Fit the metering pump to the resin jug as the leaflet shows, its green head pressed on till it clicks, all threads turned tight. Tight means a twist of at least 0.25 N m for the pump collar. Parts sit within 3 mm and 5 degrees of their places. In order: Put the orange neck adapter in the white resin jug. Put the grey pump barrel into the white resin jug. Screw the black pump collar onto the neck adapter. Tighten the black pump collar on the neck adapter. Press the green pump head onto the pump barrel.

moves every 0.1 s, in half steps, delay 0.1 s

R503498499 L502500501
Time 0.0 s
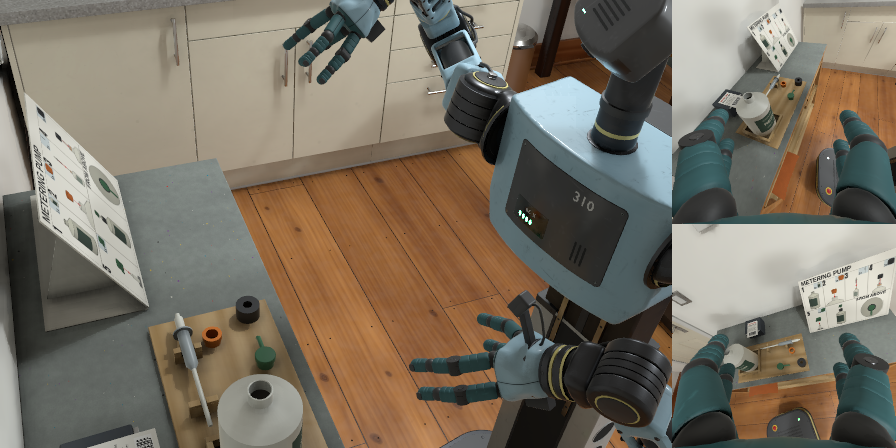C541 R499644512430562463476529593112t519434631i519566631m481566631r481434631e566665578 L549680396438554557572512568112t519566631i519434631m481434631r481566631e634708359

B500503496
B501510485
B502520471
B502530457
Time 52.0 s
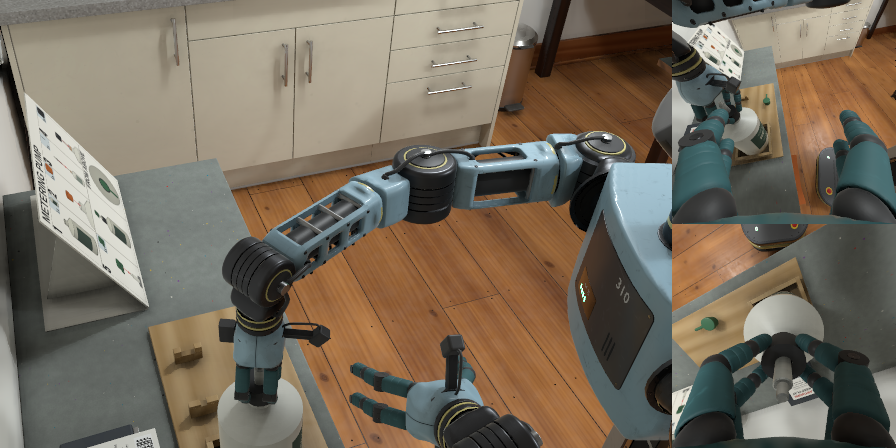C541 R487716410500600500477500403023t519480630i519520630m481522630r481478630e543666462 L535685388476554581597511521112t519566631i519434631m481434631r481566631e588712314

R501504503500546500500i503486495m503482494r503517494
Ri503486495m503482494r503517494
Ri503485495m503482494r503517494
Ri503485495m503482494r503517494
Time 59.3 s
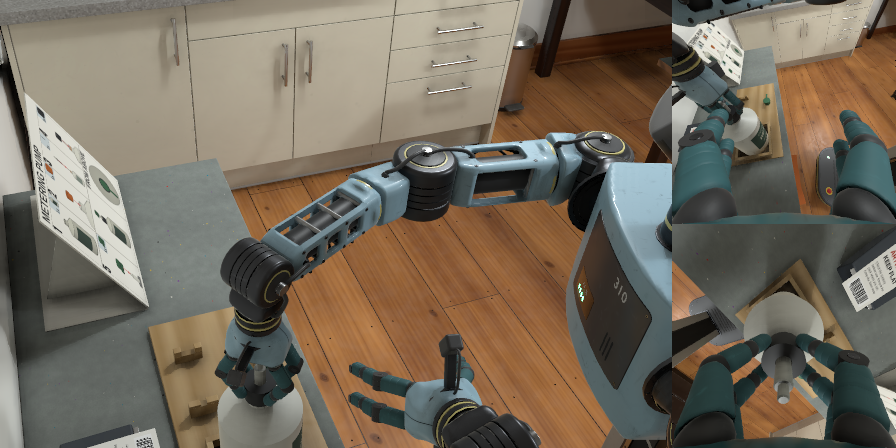C541 R487716409500600500411500545024t519480630i519520630m481522631r481478630e543664462 L534685388476554581597511521112t519566631i519434631m481434631r481566631e588712314

R506498501500636500500
R506498501499636502500
R506498501499636502500
R506498501500636500500t499506499m500485495r500514496
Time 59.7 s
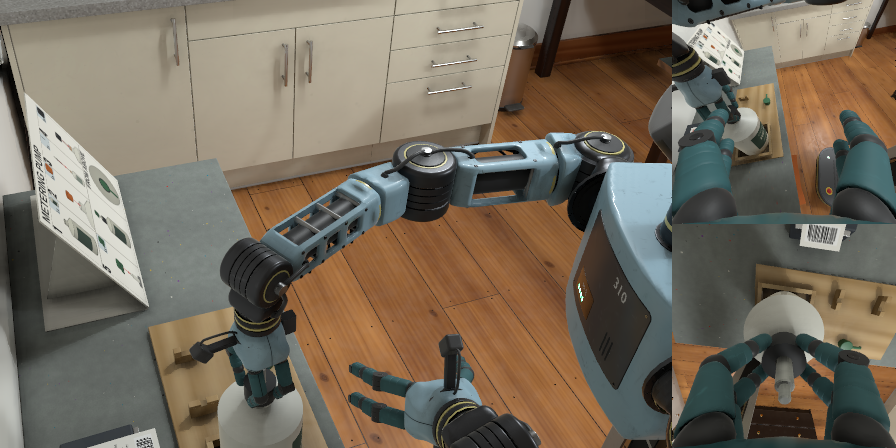C541 R487716410500600500469500595024t519480630i519520630m481522631r481478630e543664462 L534685389476554581597511521112t519566631i519434631m481434631r481566631e588712314

R506498501498636499500
R506498501498636499500
R506498501500636500500t500505498i500489496m500486495r500512496
R504500500500636500500t500504499i500491497m500488496r500511497
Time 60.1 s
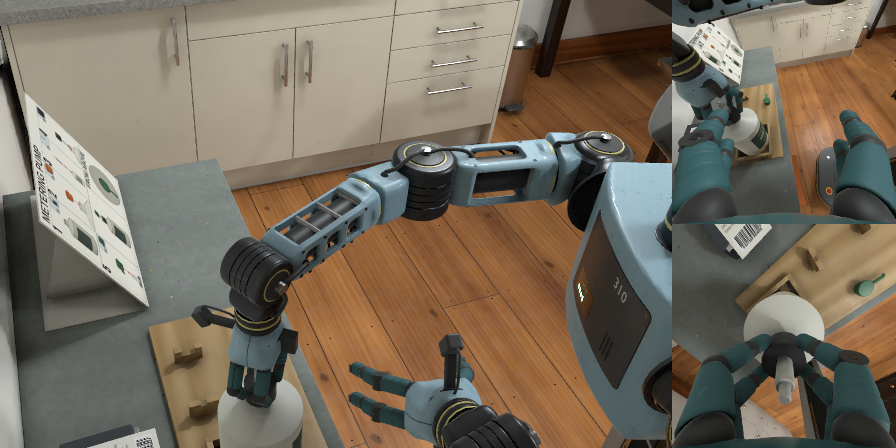C541 R487716410500600500546500589024t519480630i519520630m481522631r481478631e543664463 L534685389476554581597511521112t519566631i519434631m481434631r481566631e588712314

R505500498500638500500i500492498r500510497
R505498498500638500500
R505498498500636500500e501508494
R505500498500636500500
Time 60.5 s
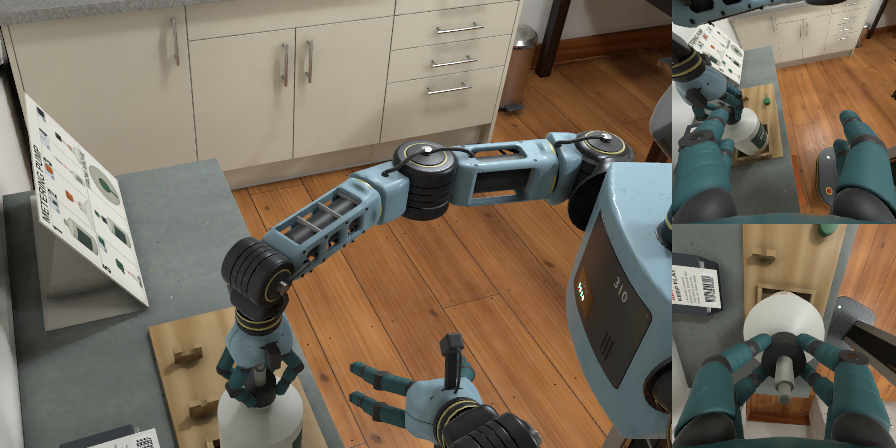C541 R487717410500600500596500529025t519479630i519520630m481523631r481478631e543664463 L535685389476554581597511521112t519566631i519434631m481434631r481566631e588712314

R505500498500636500500
R503500499500636500500
R503500499498636499500
R503500499498636499500
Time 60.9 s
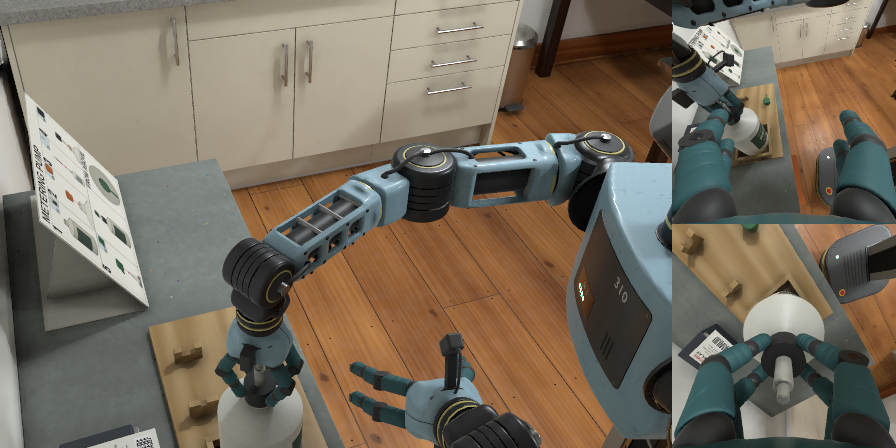C541 R487717410500600500583500444024t519479630i519520631m481522631r481477631e543665462 L535685389476554581597511521112t519566631i519434631m481434631r481566631e588712314

R503500499500636500500
R503500499500636500500t499504499i501493498m501489497r501510497
R503500499500634500500
R502500501500620500500
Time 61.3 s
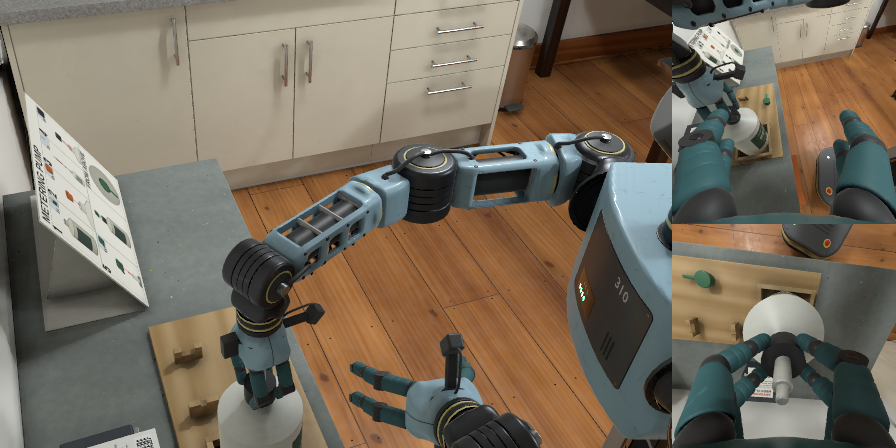C541 R487717410500600500528500404025t519479630i519520630m481522631r481477631e543665462 L535685389476554581597511521112t519566631i519434631m481434631r481566631e588712314

R502500501498598499500t500503499i501495498m501492498r501508498
R502498501500562500500t500501499i500498499m500497499r500503499
R502498501500532500500t500499500i500501500m500501500r500499500
Rt500497500i500504500m500503500r500497500
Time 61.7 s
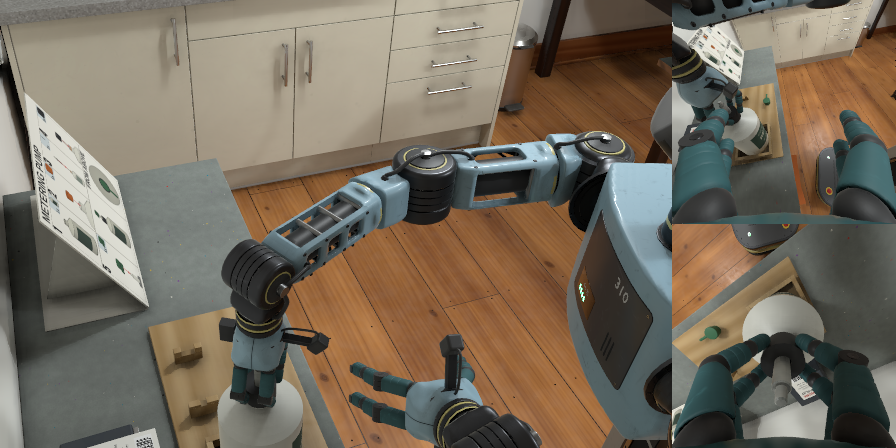C541 R487717409500600500476500403026t519478630i519520630m481522631r481476631e543665462 L535685388476554581597511521112t519566631i519434631m481434631r481566631e588712314

Rt500495500i500506500m500505500r500496500
Rt500492500i500511500m500508500r500493500
Rt500492500i500508500m500506500r500492500
Rt500496500r500497500
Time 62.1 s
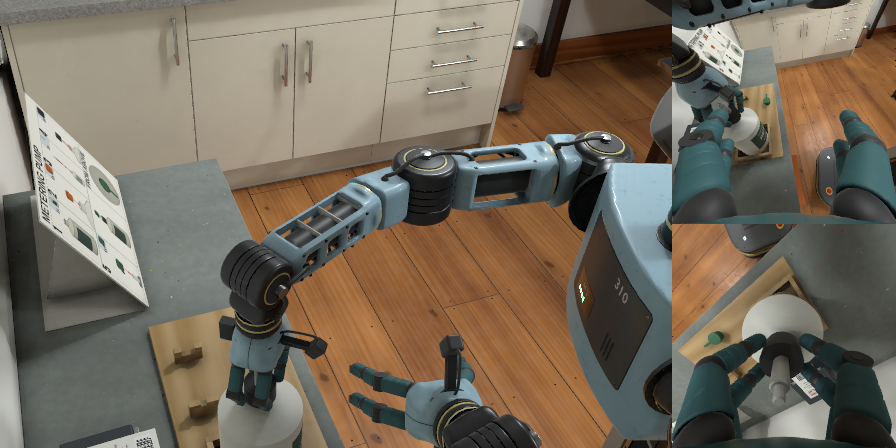C541 R487717409500600500474500404040t519471630i519527630m481528631r481471631e543665461 L535685388476554581597511521112t519566631i519434631m481434631r481566631e588712314

hold
Rr500502500
Rt500501501i500500501
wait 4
R503500503499474502500t500503499i500496499m500497500r500503500
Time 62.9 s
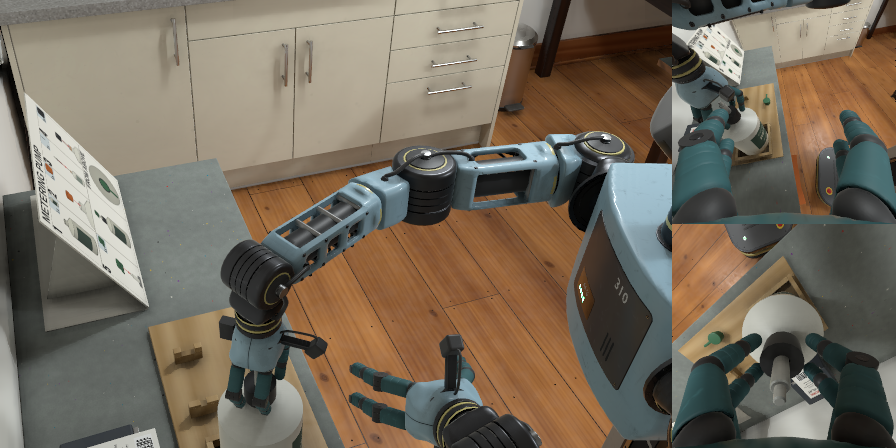C541 R487717409500600500474500404044t519469631i519530631m481530631r481469631e543665462 L535685388476554581597511521112t519566631i519434631m481434631r481566631e588712314

R503500503499444502500t500511497i500484496m500485497r500515497
R505500504500410500500t500504499i500494499m500495499r500505499
R505498504500386500500t500511498i500483496m500484496r500516496
R504498502500372500500t500496502i500506502m500505502r500497502
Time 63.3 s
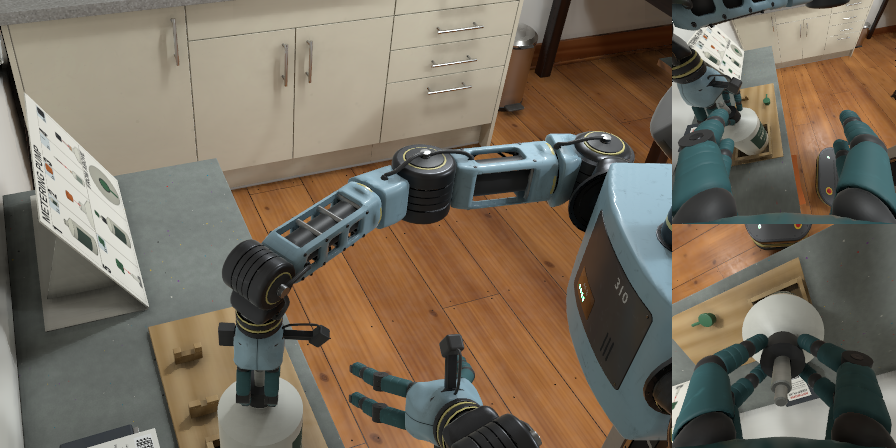C541 R487717409500600500516500401029t519477630i519522630m481522629r481476630e543665462 L535685388476554581597511521112t519566631i519434631m481434631r481566631e588712314

R504498502500366500500i500507502m500506502r500496502
R504498502500364500500t499494501i500509501m500508502
R503500503500364500500i500505501m500504501
R503498503500364500500t499500500i500501500m500501500r500500499
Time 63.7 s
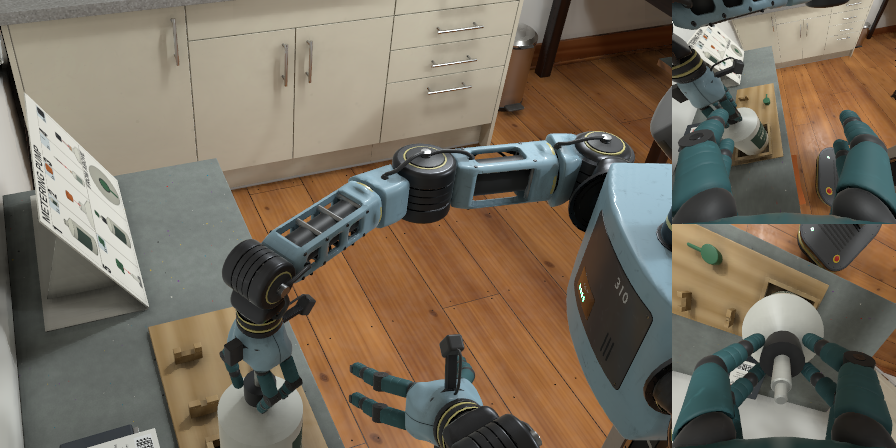C541 R487717409500600500581500442041t518472631i519529631m481528631r481472632e543665462 L535685388476554581597511521112t519566631i519434631m481434631r481566631e588712314

R503498503500364500500t500501500i500499500
R503498503500364500500i500498500
R504500502500364500500
R504500502499364502500
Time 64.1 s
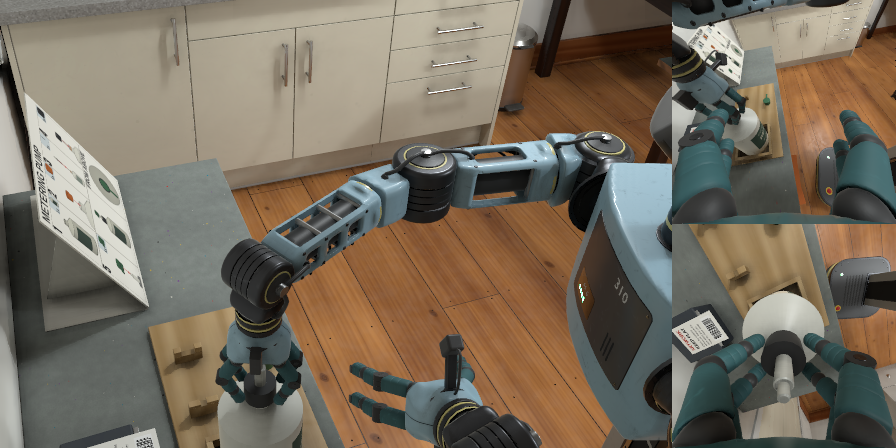C541 R487717409500600500599500517039t518472631i519528631m481528631r481473631e543665462 L535685388476554581597511521112t519566631i519434631m481434631r481566631e588712314

R504498502499364502500
R503498503500364500500
R503498503500364500500
R503500503500364500500
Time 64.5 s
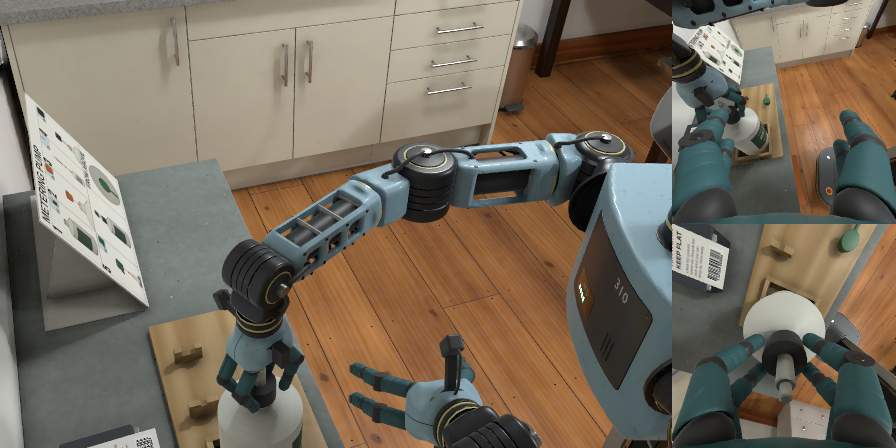C541 R487717409500600500557500582038t518473631i519527631m481528631r481473631e543665462 L535685388476554581597511521112t519566631i519434631m481434631r481566631e588712314

R504500502500364500500
R503498503500364500500
R503498503500364500500
R505498504497364501500
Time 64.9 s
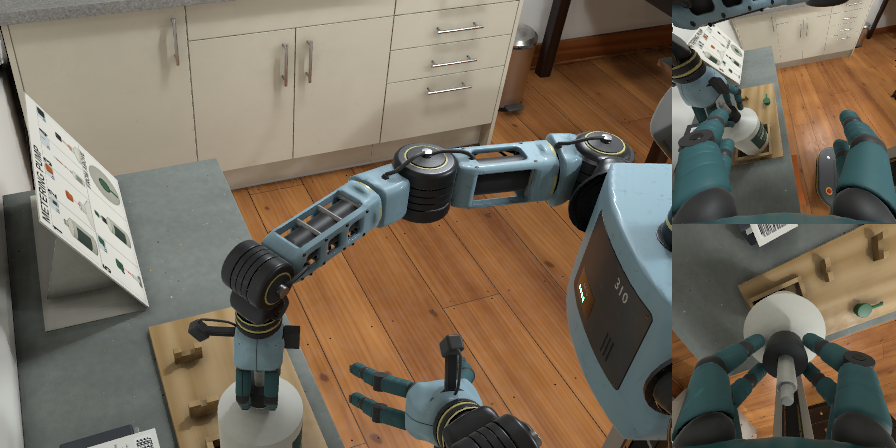C541 R487717409500600501482499598038t518473631i519527631m481528631r481473631e543664462 L535685388476554581597511521112t519566631i519434631m481434631r481566631e588712314

R505498502498366499500
R503498503498366499500
R503498503500364500500
R503500503499364502500
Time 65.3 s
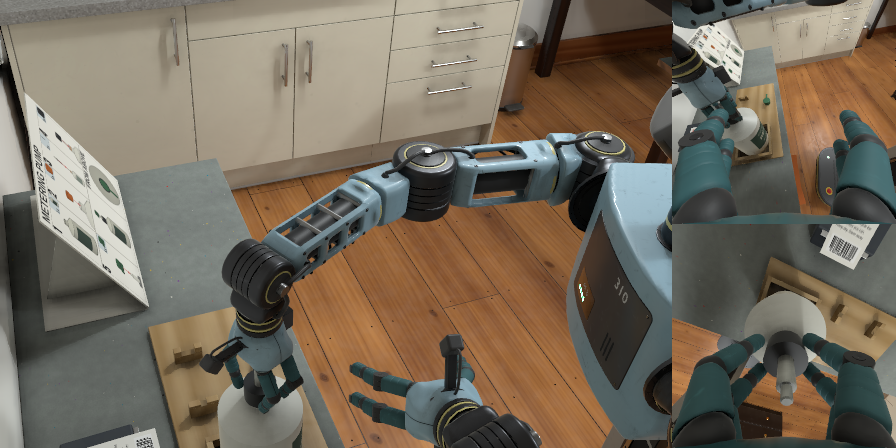C541 R487717409500600500417500556038t518473631i519527631m481528631r481473631e543664463 L535685388476554581597511521112t519566631i519434631m481434631r481566631e588712314

R504500502499364502500
R503498503500364500500
R503498503500368500500
R503498503500382500500
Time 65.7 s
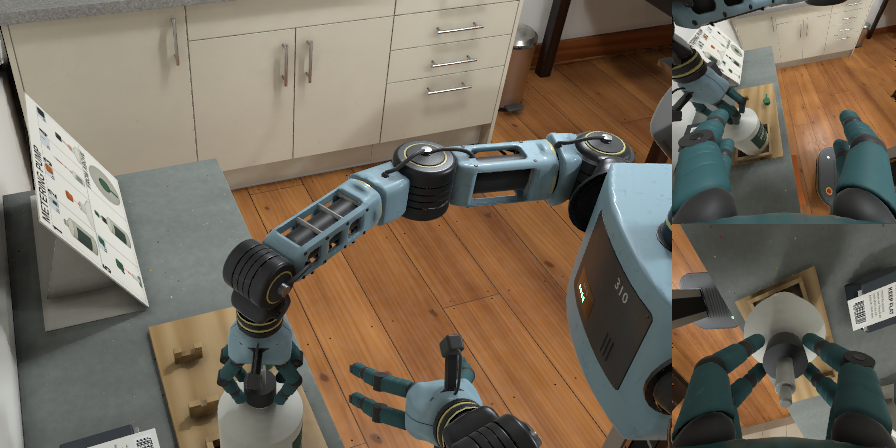C541 R487717409500600500402500481038t518473631i519527631m481528631r481473631e543664463 L535685388476554581597511521112t519566631i519434631m481434631r481566631e588712314

R504498502500402500500
R503498503500438500500
R503498503500468500500
hold
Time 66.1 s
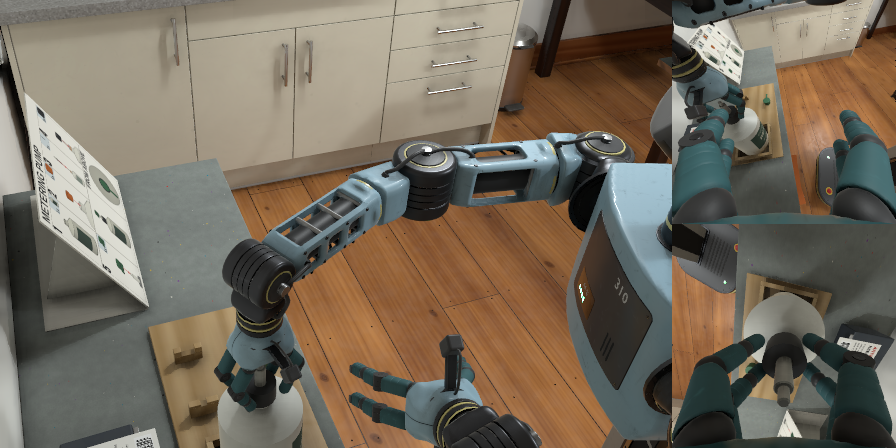C541 R487717409500600500419500441038t518473631i519527631m481528631r481473631e543664463 L535685388476554581597511521112t519566631i519434631m481434631r481566631e588712314

hold
hold
R504500502
hold
hold
R504500502
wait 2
Rt500505500i500494500m500495500r500504501
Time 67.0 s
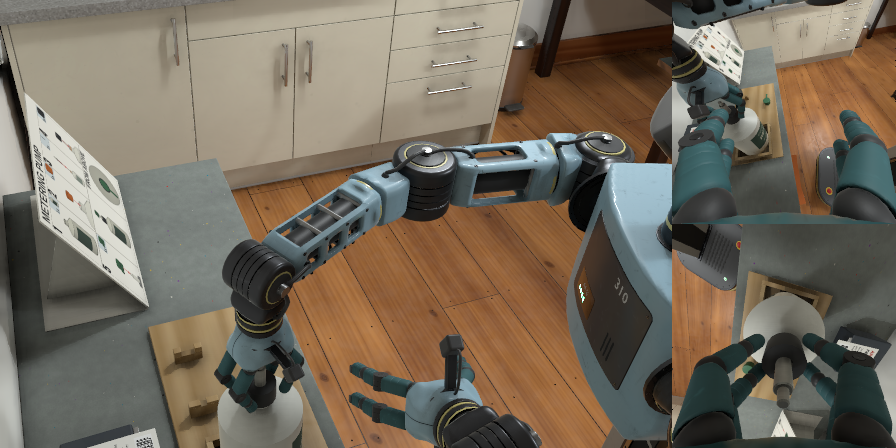C541 R487717409500600500420500440038t518473631i519527631m481528631r481473631e543664463 L535685388476554581597511521112t519566631i519434631m481434631r481566631e588712314

hold
Rt500505500i500494500m500495500r500504500
Rt500505500i500496500m500499500
Rt500507498i500489497m500488497r500512497
R503502503t500513495i500479491m500477492r500523492
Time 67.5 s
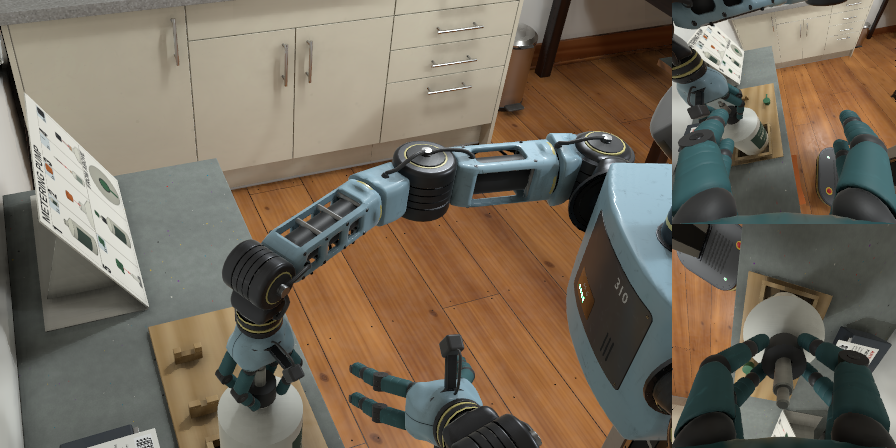C541 R487717409500600500420500440027t518478631i519522632m481525631r481476631e543664463 L535685388476554581597511521112t519566631i519434631m481434631r481566631e588712314

R503506503t500516493i500474488m500472488r500527489
R503510503t500513495i500478490m500476490r500524490
R503512503i500479491
R503512503t500513495i500477489m500474489r500526489
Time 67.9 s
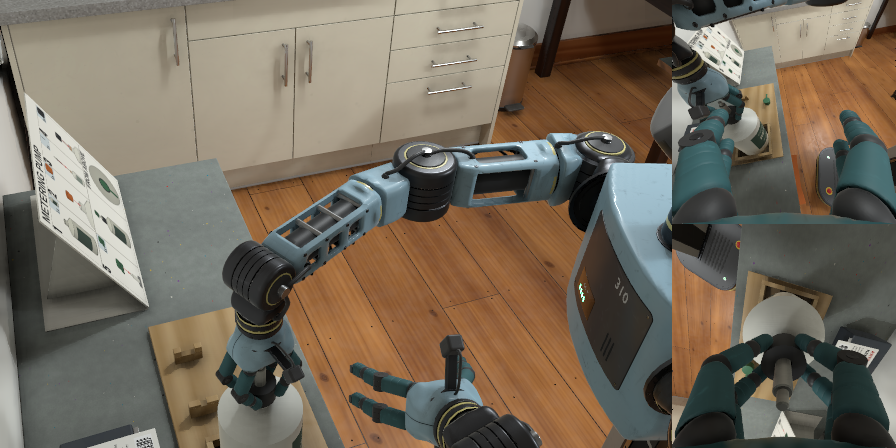C541 R487718409500600500420500440021t519481630i519519630m481522631r481478631e543664463 L535685388476554581597511521112t519566631i519434631m481434631r481566631e588712314

Rt500515494i500474487m500471487r500529487
R503510503t500516493i500472486m500469486r500530486
R503510503500514500500i500471486m500469485r500531485
R503510503500538500500m500468485r500532485
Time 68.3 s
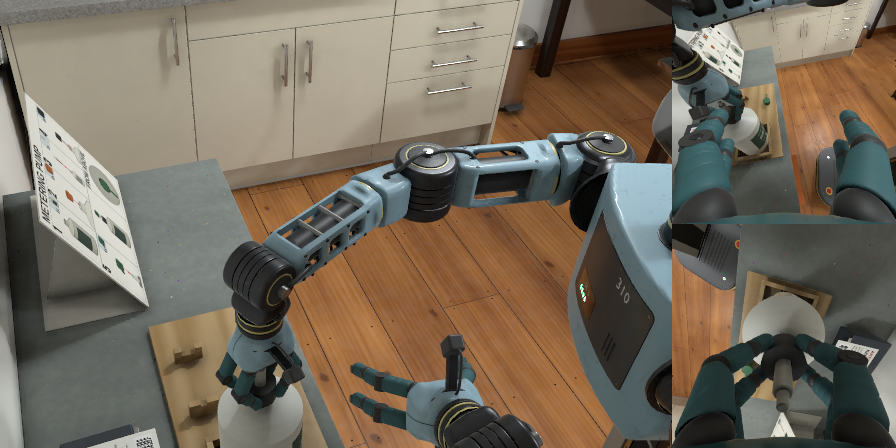C541 R487718409499600500419499441020t520482629i519518630m481522630r481478630e543665462 L535685388476554581597511521112t519566631i519434631m481434631r481566631e588712314

R503510503499570497500t499516493i500470485m500467484
R503510503499598497500i500470484r500532484
R505508504499618497500
R505508502500628500500
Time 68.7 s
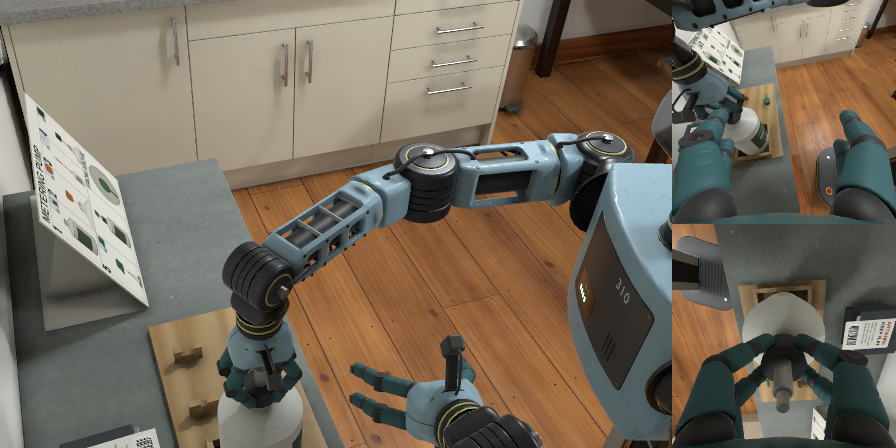C541 R487718409500600500401500486020t520483629i519518630m481522630r481478630e543665462 L535685388476554581597511521112t519566631i519434631m481434631r481566631e588712314

R505510502500632500500
R505510502500632500500
R507508503498624499500
R507508503498608499500i501469484r501533484
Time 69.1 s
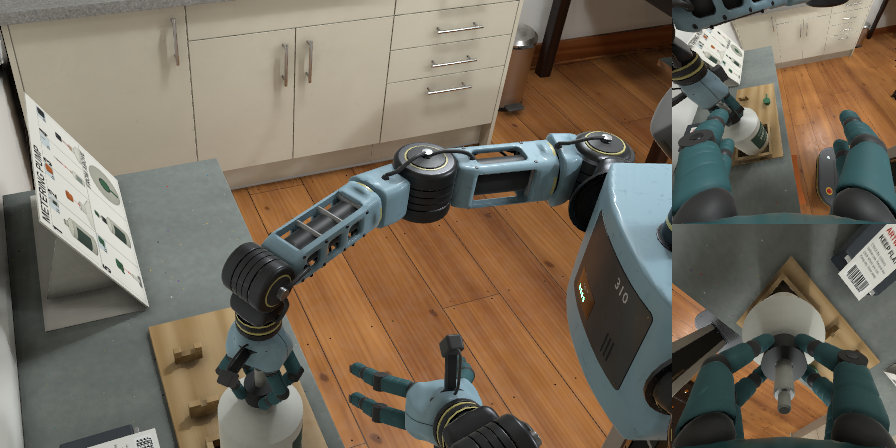C541 R487718409499600500423499564020t520483629i519519630m481522630r481478630e543665462 L535685388476554581597511521112t519566631i519434631m481434631r481566631e588712314

R507510503498588499500
R507510503498570499500
R508510501498560499500
R508510501500554500500i501469484m501467483r501533484
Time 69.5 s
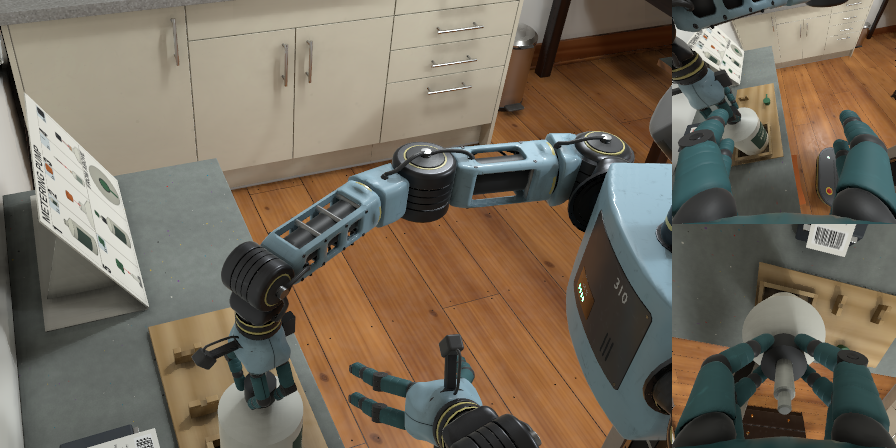C541 R487718409500600500452500587020t520483629i519518630m481522630r481478630e543665463 L535685388476554581597511521112t519566631i519434631m481434631r481566631e588712314

R508510501500552500500
R508510501500552500500
R508510501498552499500
R506510501498552499500
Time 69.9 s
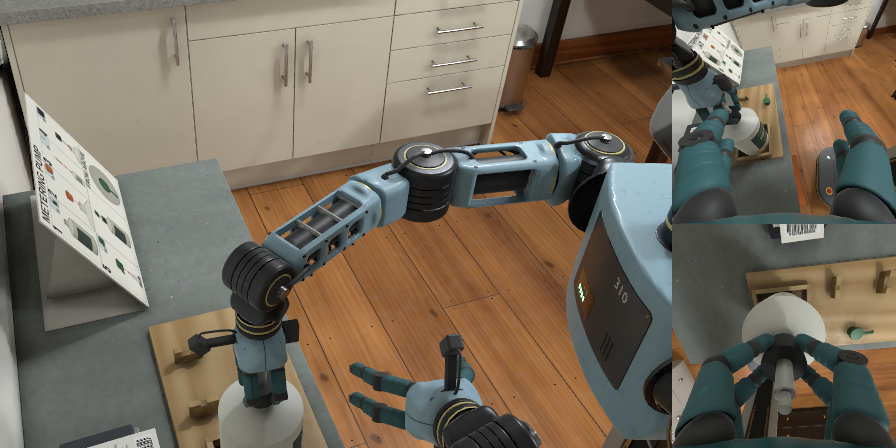C541 R487718410499600500480500598020t520482629i519518630m481522630r481478630e543665463 L535685388476554581597511521112t519566631i519434631m481434631r481566631e588712314

R506510501498552499500
R507512499500552500500
R509510500500552500500i501469484m501467484r501533484
R509510500500552500500i501469484m501467484r501533484
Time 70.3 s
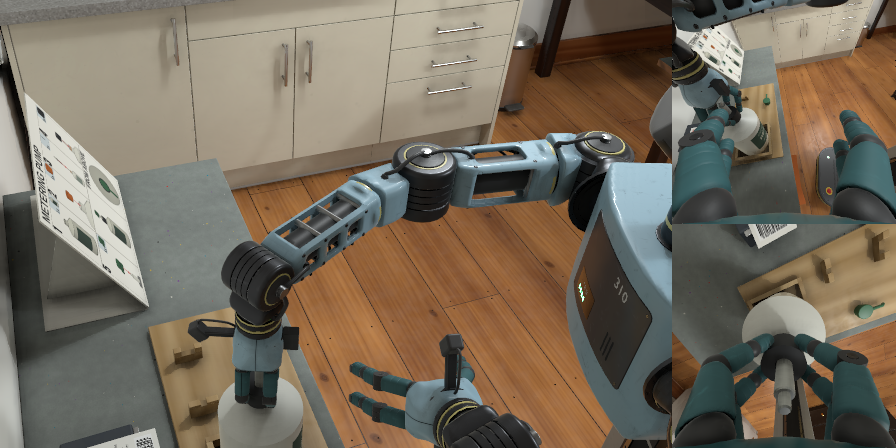C541 R487718410499600500510500600020t520482629i519518630m481522630r481478630e543665463 L535685389476554581597511521112t519566631i519434631m481434631r481566631e588712314

R507512499498552499500i501469484m501467484r501533484
R507512499498552499500i501469484m501467483r501533483
R507510499498554499500i501469484m501467484r501533484
R507510499501554498500i501469484m501467483r501533483
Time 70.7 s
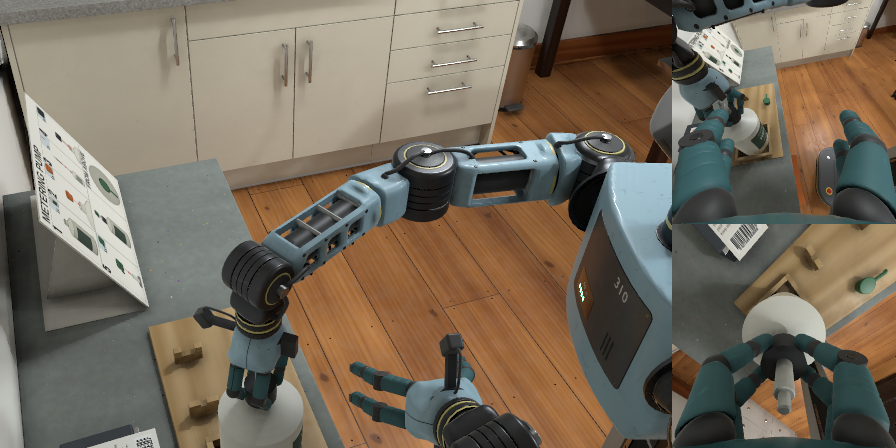C541 R487718410500600500538500592020t520482629i519518630m481522630r481478630e543665463 L535685389476554581597511521112t519566631i519434631m481434631r481566631e588712314

R507510499501554498500i502469484m502466483r502533483
R506510496500554500500t499517493i502469483m502466482r502534482
R502500501500500500500t499518493i502469483m502466482r502534482
Ri502469483m502466482r502533483
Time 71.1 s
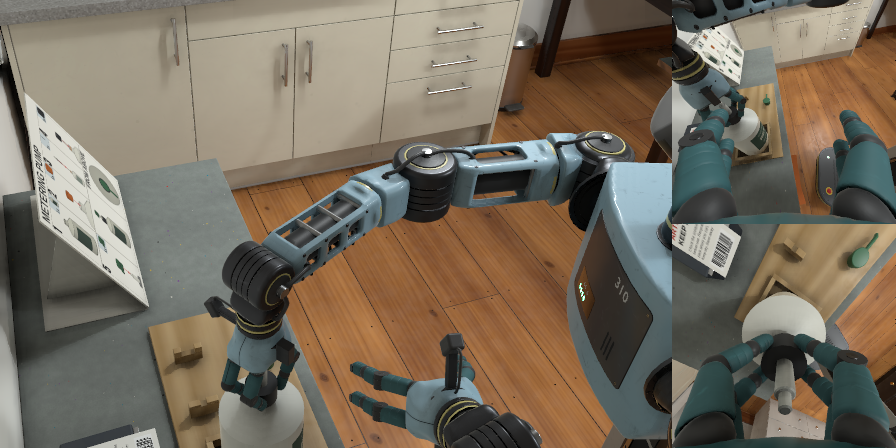C541 R487718410500600500558500581020t519482629i519518630m481521630r481479630e543665463 L535685389476554581597511521112t519566631i519434631m481434631r481566631e588712314

Ri502469483m502466482r502534483
Ri502469483m502466482r502534483
R502500501t498517493i502468483m502466482r502534482
Rt499516494i502470485m502467484r502533484
Rt499508497i501485494m501483494r501517494
Rt501500500i500501500m500501500r500499500
Rt500498500i500502500m500502500r500498500
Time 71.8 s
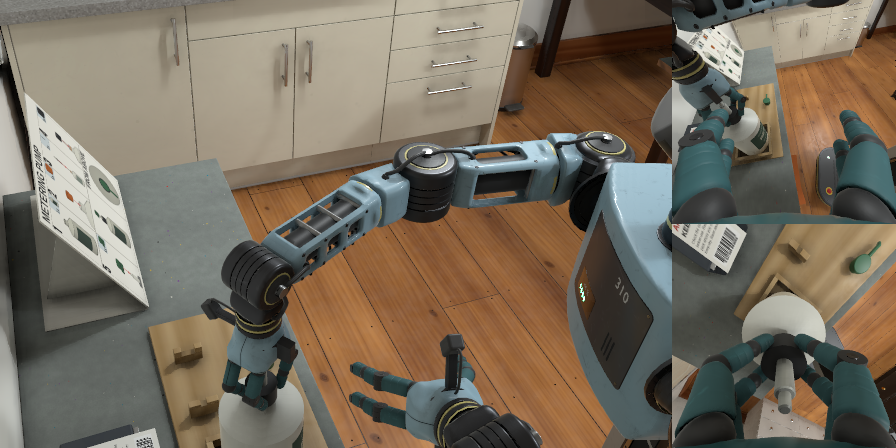C541 R487718410500600500552500586021t520482629i519519630m481523631r481478630e543665462 L535684388476554581597511521112t519566631i519434631m481434631r481566631e588712314

Rt500496500i500504500m500504500r500496500
Rt499491501i500509500m500507500r500492500
Rt499488501i500510500m500508500r500491500
Rt499492501i500509500m500506500r500495500
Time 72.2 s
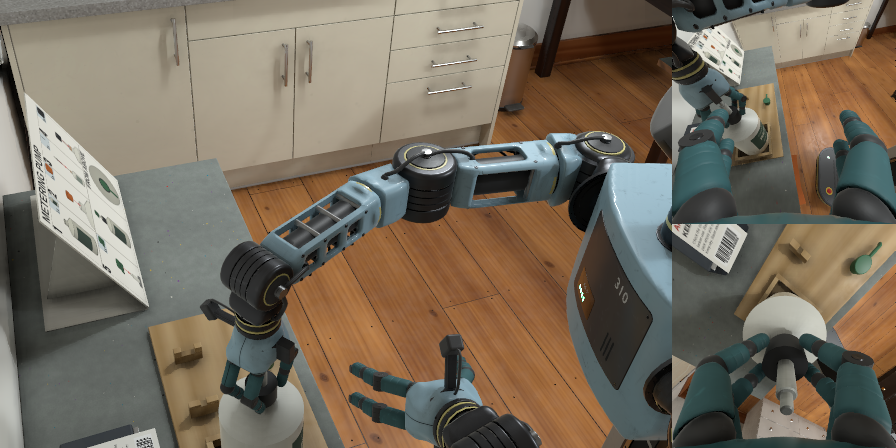C541 R487718410500600500551500586037t519473630i519527630m481529631r481471630e543665462 L535685388476554581597511521112t519566631i519434631m481434631r481566631e588712314

Ri500504501m500501501r500498501
Rt500499501i500501501
hold
Rm500499500
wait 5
R503498503
hold
hold
R505498502500476500500t500501500i500499500m500498500r500501500
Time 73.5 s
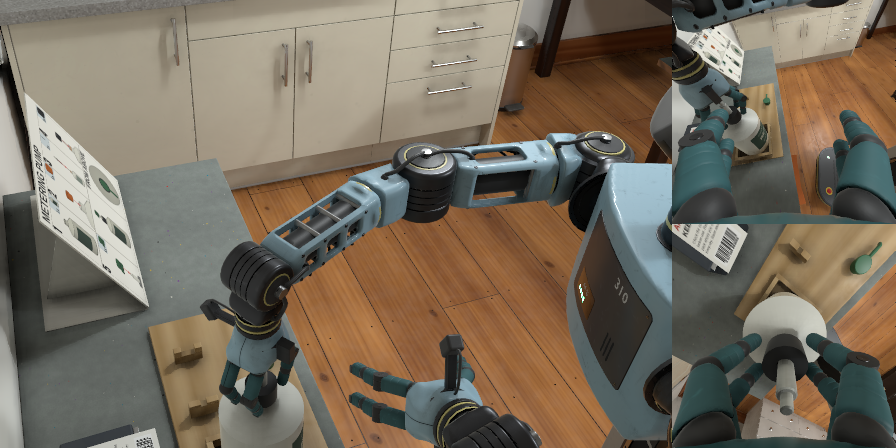C541 R487718410500600500551500586045t519469631i519531631m481530631r481469631e543665462 L535685388476554581597511521112t519566631i519434631m481434631r481566631e588712314

R505496502500450500500t500507499i500489498m500489498r500511498
R505496502500418500500t500504500i500496500m500497500r500504500
R505496502500396500500t500509498i500486497m500486497r500514497
R504496502500382500500t500499500i500502500m500503500r500498500
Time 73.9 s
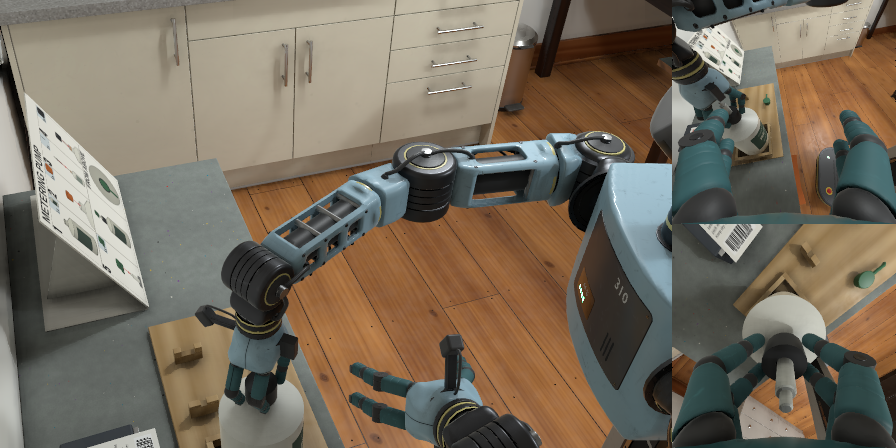C541 R487718410500600500523500597035t519474631i519525631m481525631r481475631e543665463 L535685388476554581597511521112t519566631i519434631m481434631r481566631e588712314

R504496502500380500500i500503501
R504496502498392499500i500505501m500507501r500495501
R504496502498412499500m500504501
R503496503499442502500i500501500m500501500r500499500
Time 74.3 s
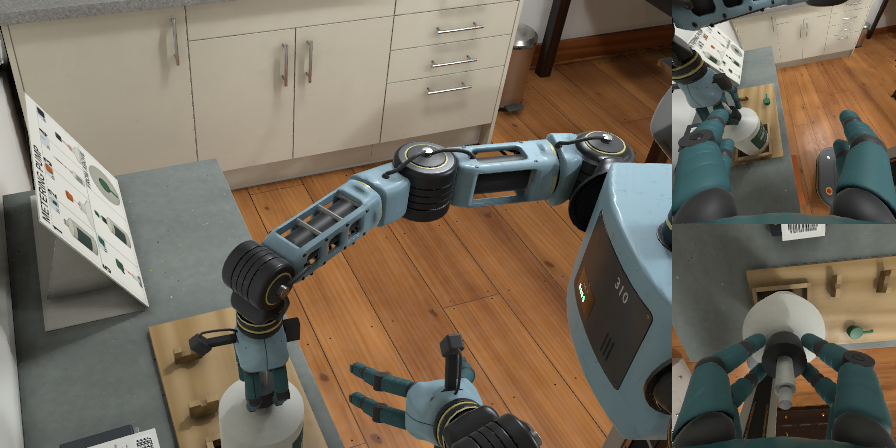C541 R488717410501600500458500591037t519473631i519527631m481527631r481473631e543664463 L535685388476554581597511521112t519566631i519434631m481434631r481566631e588712314

hold
Rm500499500
R505498502500498500500
hold
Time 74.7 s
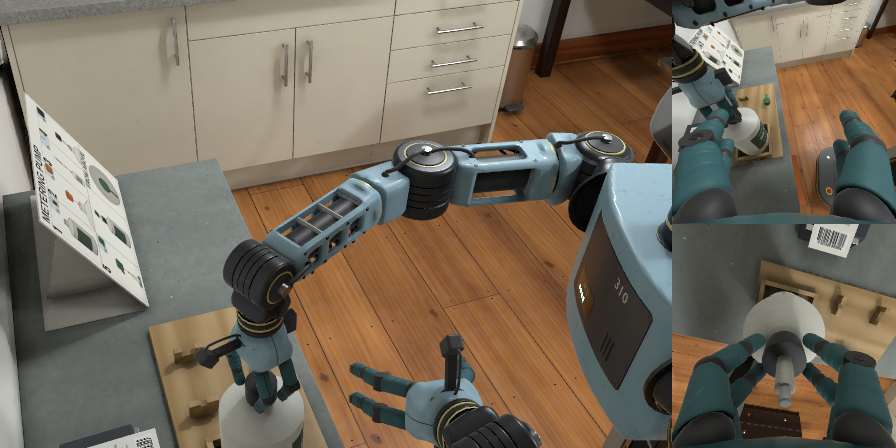C541 R488717410500600500442500581038t519473631i519527631m481527631r481473631e543664463 L535685388476554581597511521112t519566631i519434631m481434631r481566631e588712314

R504500502
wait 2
R503498503
Rt500504500i500495500m500495500r500504500
hold
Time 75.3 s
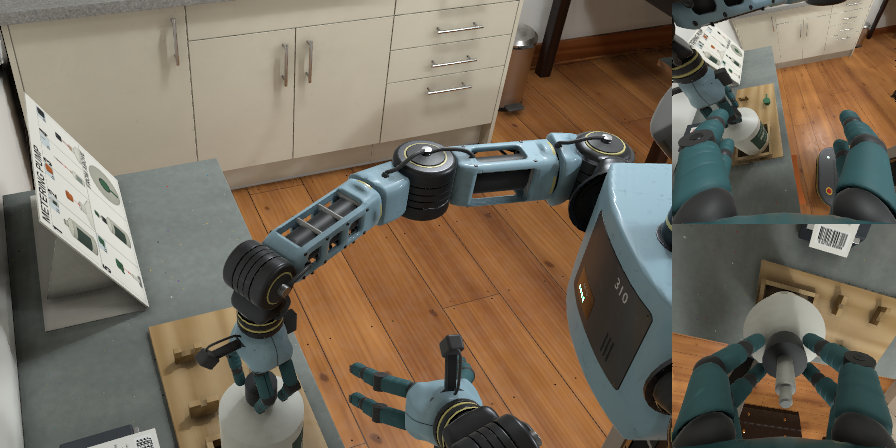C541 R488717410500600500442500581038t519473631i519527631m481527631r481473631e543664463 L535685388476554581597511521112t519566631i519434631m481434631r481566631e588712314

Rt500504500i500495500m500495500
Rt500504500i500495500m500499500r500504500
R504502502t500502501i500499500r500504501
R504506502t500499500r500501500
R504510502t500511496i500481493m500480493r500517494
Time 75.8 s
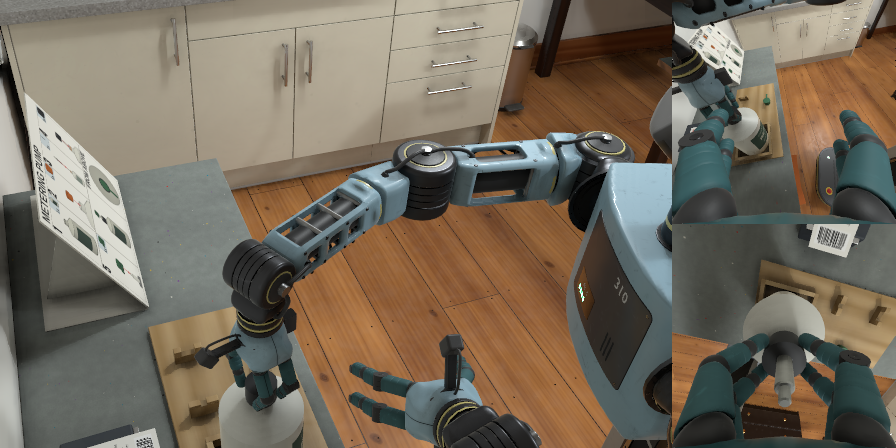C541 R488717410500600500442500581030t519477631i519523631m481524631r481477631e543664463 L535685388476554581597511521112t519566631i519434631m481434631r481566631e588712314

R503514503t500522490i500465483m500464483r500532484
R503514503t500527487i500458476m500458476r500539478
R504514502t499524488i500461477m500462478r500537479
Rt499523490i500463479m500464480r500536480
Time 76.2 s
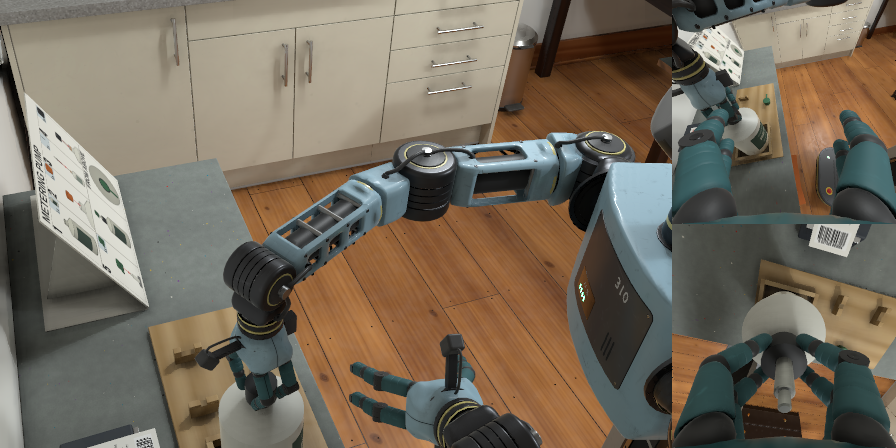C541 R488718410500600500442499581023t520481629i519520630m481520630r481480630e543665463 L535685388476554581597512521112t519566631i519434631m481434631r481566631e588712314

R504512502
R504510502498510499500t499522490
R504510502498526499500
R504512502498540499500t499522491i500464480r500535481
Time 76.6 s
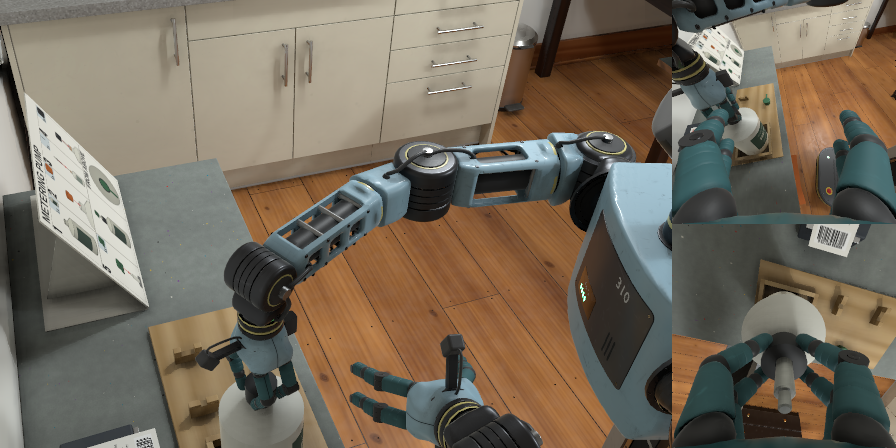C541 R488718410499600500444499583022t520481629i519520630m481520630r481480630e543665463 L535685388476554581597511521112t519566631i519434631m481434631r481566631e588712314

R504512502500548500500
R502500501500496500500
hold
hold
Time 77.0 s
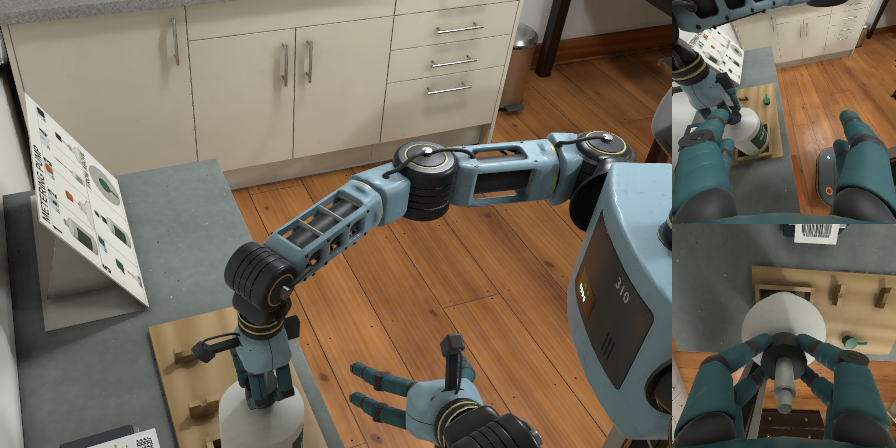C541 R488718410499600500453499588022t520481629i519520630m481520630r481480630e543665463 L535685388476554581597511521112t519566631i519434631m481434631r481566631e588712314

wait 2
Rt498520492i500465481m501466482r501534482
R502504501t498519492i501466482m501467483r501533483
R502508501500502500500i501467482m501468483r501532483
R502512501500514500500t498518492i501467483m501469484r501531484
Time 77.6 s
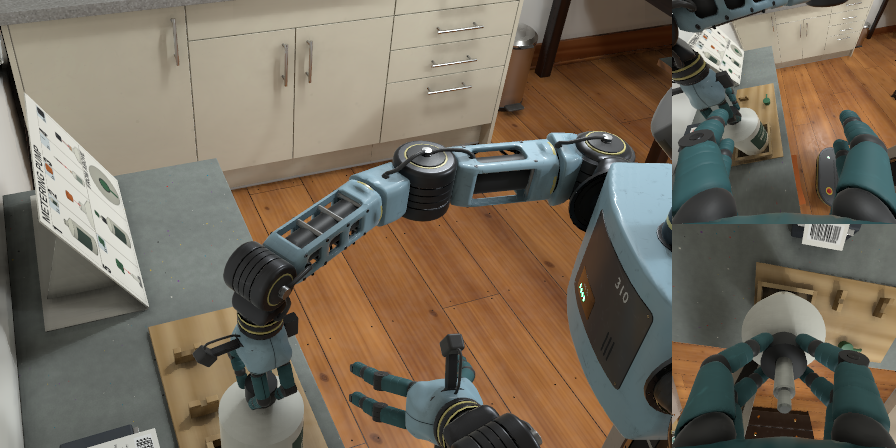C541 R488718410500600500450500586022t520481629i519520630m481519630r481480630e543665463 L535684389476554581597511521112t519566631i519434631m481434631r481566631e588712314

R502514501500530500500i501468483m501469484r501531484
R502512501500544500500i501468483m501469484r501531484
R502512501500550500500t498519492i501467483m501468483r501532484
R501500503500490500500i501467483m501467483r501531484
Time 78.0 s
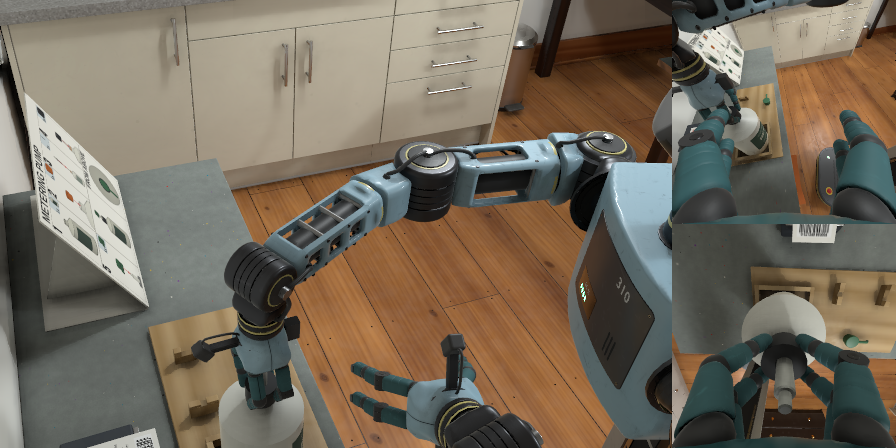C541 R488718410499600500466499594023t519481629i519519630m481520630r481481630e543665463 L535685388476554581597512521112t519566631i519434631m481434631r481566631e588712314

hold
hold
hold
hold
